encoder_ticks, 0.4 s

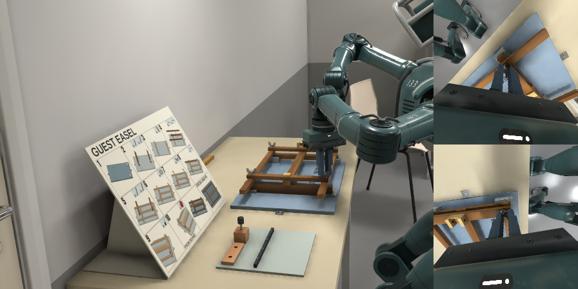R joints 117 27 -109 119 -72 73 171, 351 -65 865, 0 0 -100, -100 -8 0, 11. L joints 84 62 -75 127 -86 100 -170, 354 233 863, -1 0 -100, 82 57 -1, 11. Torso joints 256. Base. Camera 214 1632 1323, 30 -92 -26, -95 -29 -6
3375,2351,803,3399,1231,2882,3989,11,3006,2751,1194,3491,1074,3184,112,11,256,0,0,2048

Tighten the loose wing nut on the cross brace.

3358,2356,817,3401,1218,2894,3844,39,3002,2753,1193,3491,1066,3177,259,39,259,0,0,2048
